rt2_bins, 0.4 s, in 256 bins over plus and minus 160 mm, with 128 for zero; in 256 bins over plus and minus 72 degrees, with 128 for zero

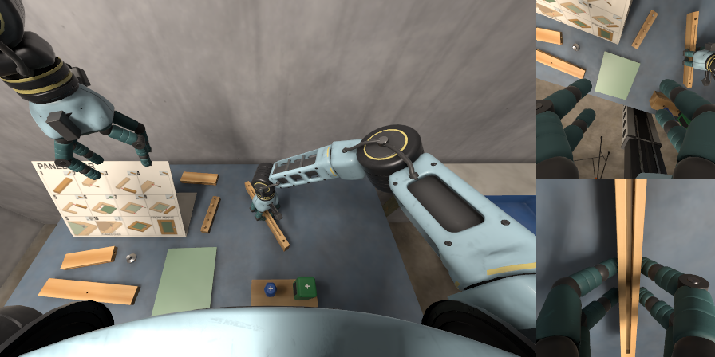R 436 10 57, 0 1 -100, -51 86 1, 13, tips 19 -11 130, 19 18 131, -19 17 131, -19 -12 130. L 357 273 451, 0 0 -100, 34 -94 0, 68, tips 19 42 132, 19 -42 131, -19 -42 131, -19 42 131. Base. Head 0 55. Camera 127 2 722, 57 0 -82, 0 -100 0

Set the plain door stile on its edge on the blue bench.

0 128 128 122 128 128 128 255 128 128 128 128 128 128 128 128 128 128 128 128 128 128 128 128 128 128 99 128 128 128 128 128 128 128 128 128 128 128 128 128 128 128 128 128
